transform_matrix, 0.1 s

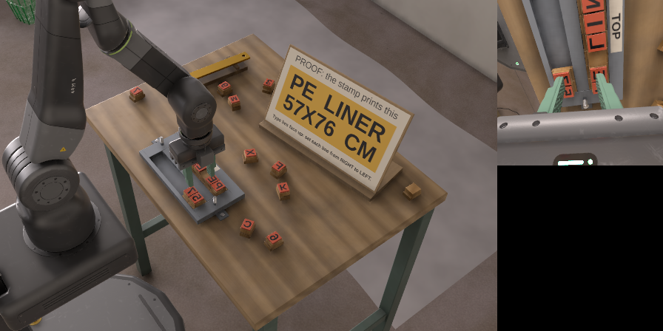R 364 -85 62, 0 0 -100, 100 -7 0, 44. Base. Camera -72 -870 1114, 39 53 -75, 81 -59 0
matrix: 0.070 0.998 0.001 0.364 0.998 -0.070 0.002 -0.085 0.003 0.001 -1.000 0.062; gripper: 0.044
base: 0.000 0.000 0.000

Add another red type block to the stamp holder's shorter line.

matrix: 0.206 0.979 0.001 0.422 0.979 -0.206 0.002 -0.079 0.003 0.000 -1.000 0.064
